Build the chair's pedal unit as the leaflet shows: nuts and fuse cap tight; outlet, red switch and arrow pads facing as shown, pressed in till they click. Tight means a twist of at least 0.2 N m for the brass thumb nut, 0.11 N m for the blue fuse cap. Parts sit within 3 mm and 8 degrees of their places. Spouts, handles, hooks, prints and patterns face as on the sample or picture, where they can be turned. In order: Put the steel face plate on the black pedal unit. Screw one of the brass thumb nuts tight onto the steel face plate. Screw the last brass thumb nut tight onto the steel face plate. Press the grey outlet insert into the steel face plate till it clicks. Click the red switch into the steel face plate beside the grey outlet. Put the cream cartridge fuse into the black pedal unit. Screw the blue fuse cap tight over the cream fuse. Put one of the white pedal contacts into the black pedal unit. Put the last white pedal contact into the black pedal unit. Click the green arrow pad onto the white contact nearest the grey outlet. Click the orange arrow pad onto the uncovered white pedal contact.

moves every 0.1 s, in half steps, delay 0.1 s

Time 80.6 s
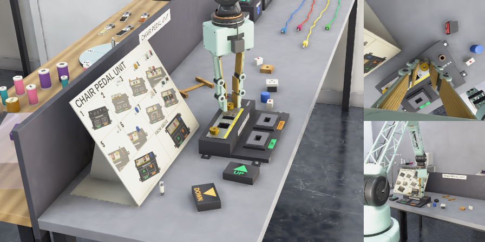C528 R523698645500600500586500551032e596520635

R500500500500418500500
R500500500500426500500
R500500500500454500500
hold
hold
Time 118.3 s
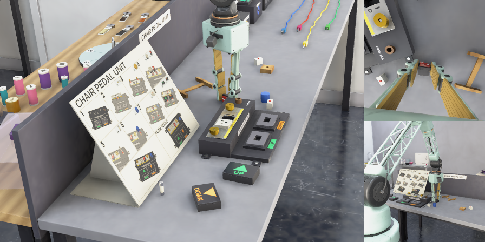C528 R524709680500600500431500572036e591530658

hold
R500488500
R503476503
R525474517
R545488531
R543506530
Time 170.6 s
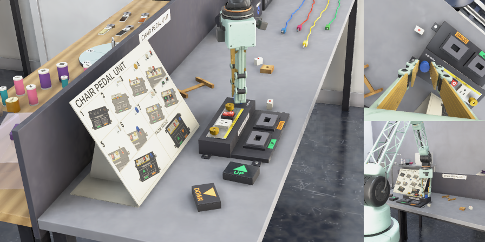C528 R531697658500600500510500401031e600518643

hold
hold
hold
hold
R500500500500502500500
R499500502500506500500
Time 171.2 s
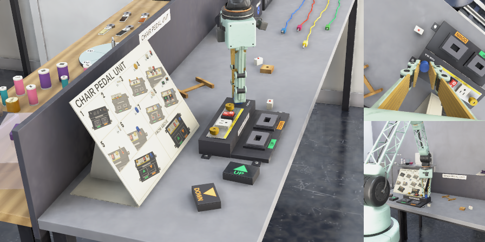C528 R531697657500600500510500400026e600518643

R499500502500522500500
R499500502500542500500
R499500502500560500500
R499500502500574500500
R499500502500580500500
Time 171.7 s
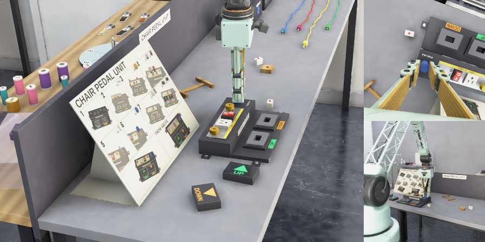C528 R531697657500600500467500406026e600518643

R499500502500582500500
R499500502500582500500
R499500502500582500500
R499500502500582500500
R499500502500582500500
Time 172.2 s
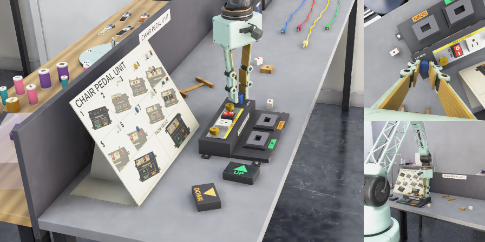C528 R531697657500600500414500449026e599518643

R499500502500580500500
R499500502502580501500
R499500502502582501500
R499500502500582500500
R500500503500580500500
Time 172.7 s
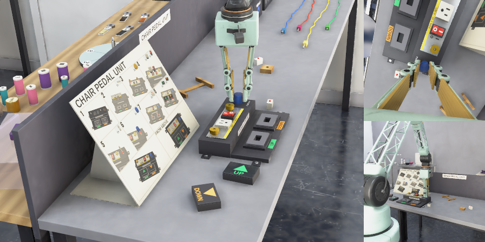C528 R531698657501600500403500523026e599518643

R502500501502580501500
R500500500500578500500
R500500500500570500500
R500500500502558501500
R500500500500544500500
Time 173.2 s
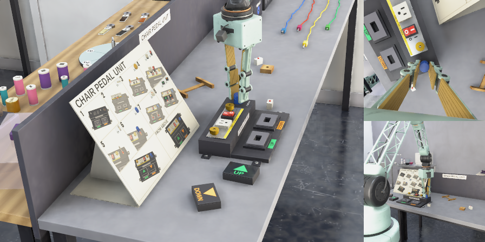C528 R531698658500600500440500580026e599518643

R499500502498532499500
R499500502500518500500
hold
hold
R500500500500504500510
hold
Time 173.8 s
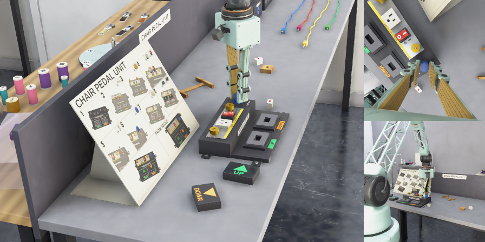C528 R531698658500600500455500589026e599518643

hold
hold
hold
hold
hold
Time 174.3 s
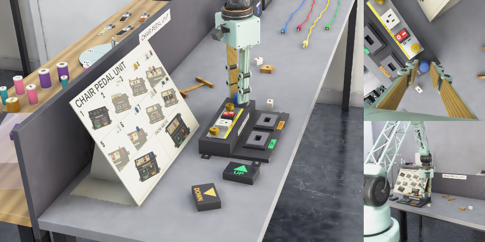C528 R531698658500600500456500590036e599518643

hold
R500496500
R500484500
R500470503
R507466528500498500500
R517470560500496500500
R524482591500496500500
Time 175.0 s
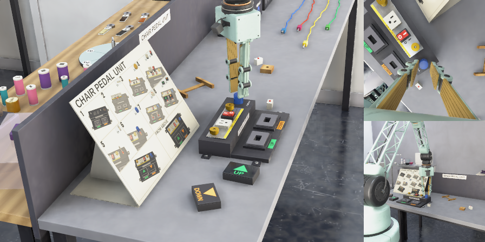C528 R531692660500600500455500590036e603515644

R530494609500496500500
R532502618501494498500
R535500618501494498500
R533500617503494500500
R533502617503494500500
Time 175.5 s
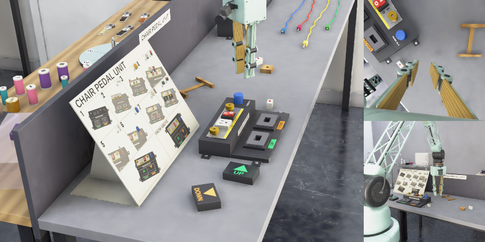C528 R540690692500600498451501587036e610515664

R533502617504494498500
R532502618504496498500
R532504616504496498500
R532512616503494500500
R531522613503494500500
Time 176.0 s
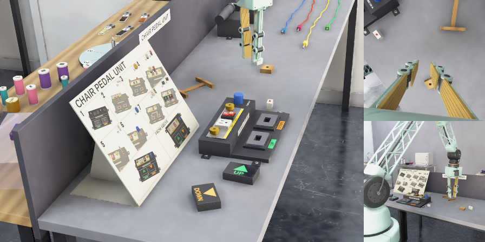C528 R549691723500600498446502584036e615520683

R531530613506494500500
R528534607506496500500
R526534598506496500500
R520528571
R511522542504498501500
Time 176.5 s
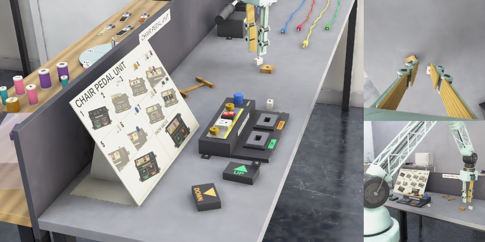C528 R556698750500600498443502582036e616527698

R504512520
hold
hold
hold
R498514499501500498493
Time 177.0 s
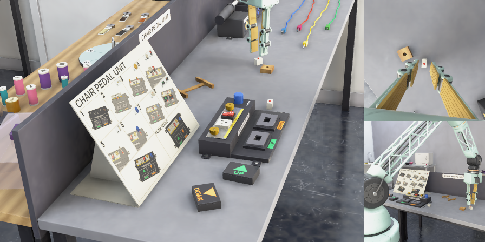C528 R557701756500600499442500581036e617530702

R497528497
R497534497
R500526497
R500516500
hold
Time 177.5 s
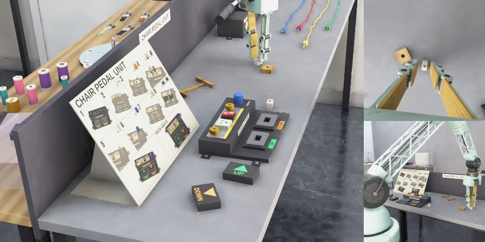C528 R557707755500600500442500581036e614533703

R500498500
hold
hold
hold
R500500500500500500470
hold
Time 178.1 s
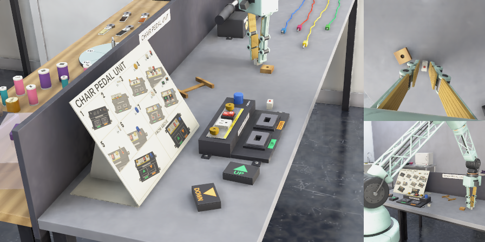C528 R557707755500600500442500581029e614533703

hold
hold
hold
hold
hold
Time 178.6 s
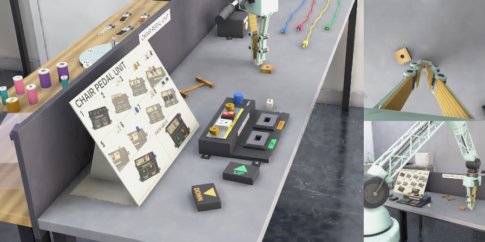C528 R557707755500600500442500581014e614533703

hold
R500484497
R499468486500498500500
R497458449500492500500
R493460411500488500500
R493456387500484497500
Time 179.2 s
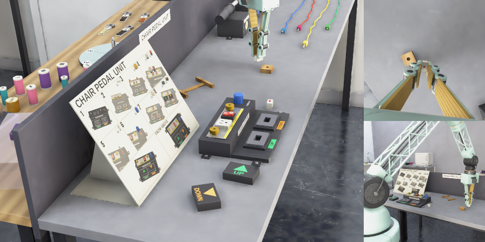C528 R557701748499600500439499579014e616529699

R491456380498482499500
R491464380497482497500
R492470379496484499500
R490482374494482498500
R490492374494482498500
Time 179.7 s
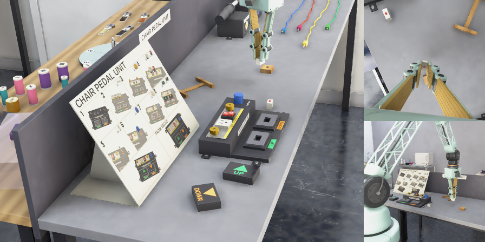C528 R554691715499600503427498568014e617515676

R489500373496482499500
R490500372496482499500
R492502370496482499500
R490504372496482499500
R489508373494482500500
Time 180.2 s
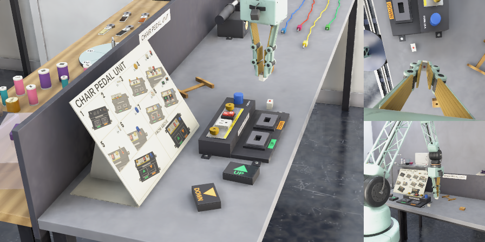C528 R552691680500600503416499555014e615509656

R490514372494482500500
R490520372494482500500
R492522376496482499500
R491524389496484499500
R493522408493486499500
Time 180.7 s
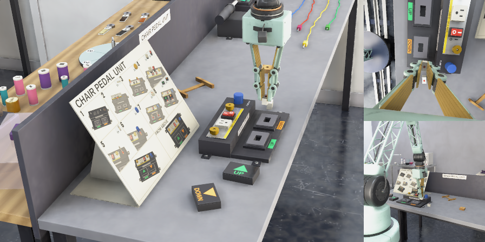C528 R550695646500600503408499540014e610509637

R495522445
R499522480494498500500
R500518497
hold
hold
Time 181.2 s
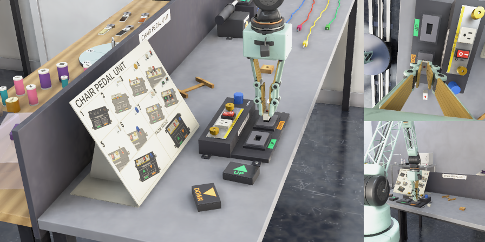C528 R549700636500600500407500536014e606512630

hold
R500502500
R500506500
R500510500
R500510500
R500510500
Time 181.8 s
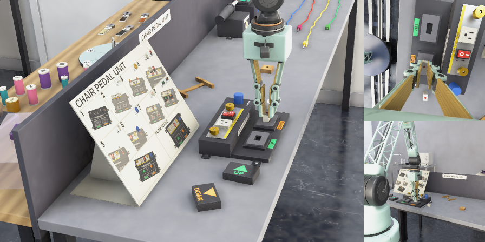C528 R549701636500600500407500536014e604513631

R500510500
R500510500
R500508500
R498506499
hold
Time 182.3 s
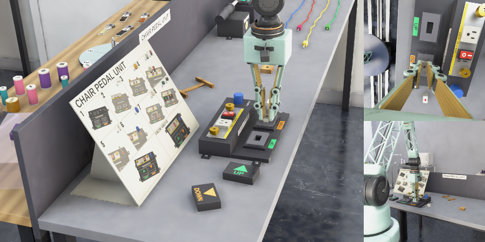C528 R549704636500600500407500536014e603514631

hold
hold
R500500500500500500515
hold
hold
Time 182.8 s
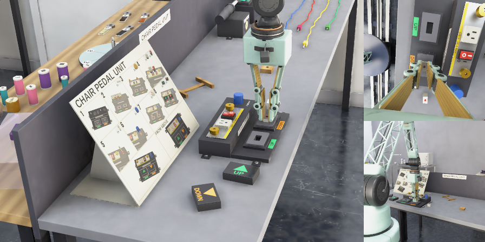C528 R549704636500600500407500536014e602514631

hold
hold
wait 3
R500492500
R500478500
R502468515500498500500
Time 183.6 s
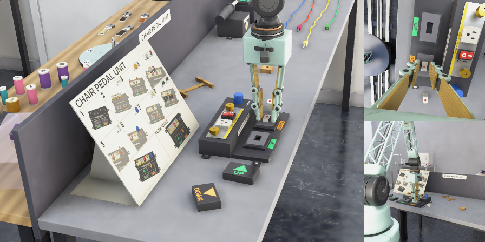C528 R549703636500600500407500536030e603514630

R508466542500496500500
R516474573500496500500
R522488596500494500500
R522504605500492500500
R521514601500492500500
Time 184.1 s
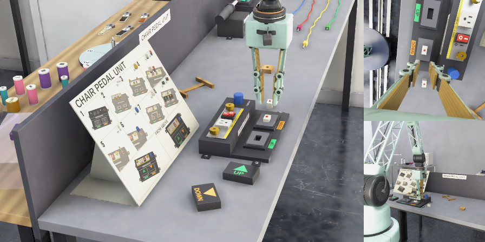C528 R552696650500600500405500532030e610509639

R516520578
R512520550504498498500
R506514524504498498500
R502508507
R500502500
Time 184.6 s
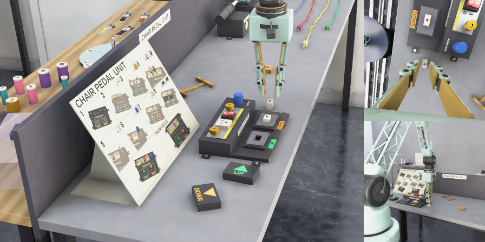C528 R556701668500600499404500528030e609512652

hold
hold
R498514499
R497528497
R497534497
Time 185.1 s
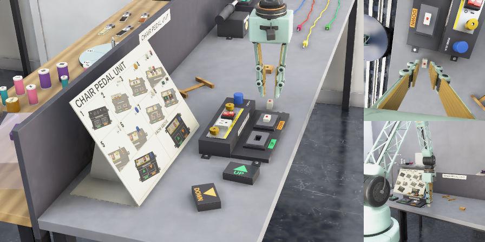C528 R556703668500600500404500528030e607514652

R500526497
R501516498
hold
hold
hold
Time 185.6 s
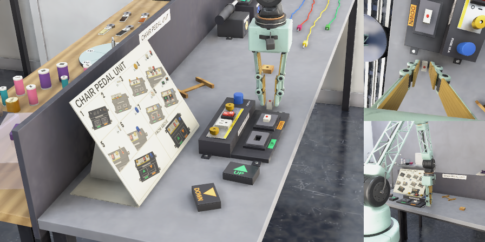C528 R556708668500600500404500528030e604517653

R499500502500502500470
hold
R500500500
hold
hold
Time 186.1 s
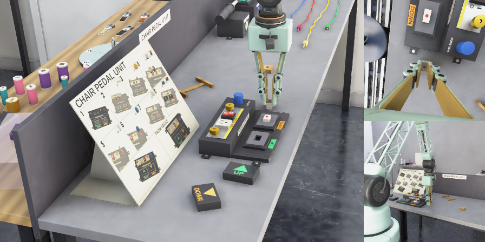C528 R556708668500600500404500529015e604517653

hold
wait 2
R500484497
R496466489
R489454458
R478452425500502500500
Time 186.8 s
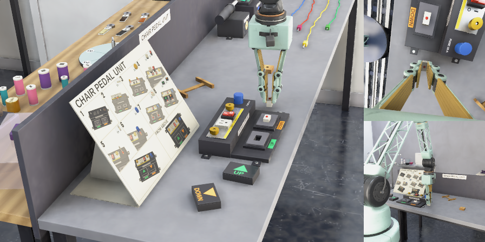C528 R555703666500600500404500529014e608513649

R471456403501504498500
R469466393498504499500
R467482386497504500500
R467494383
R465506379494504500500
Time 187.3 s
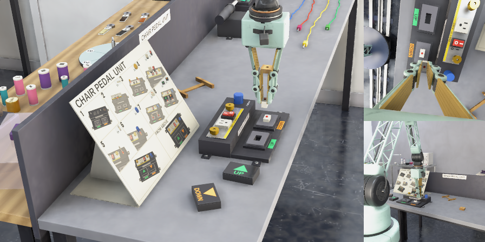C528 R548694641500600502405500532014e609509632

R467514383494504500500
R471516397496504502500
R476520418496504502500
R487524454
R495522485
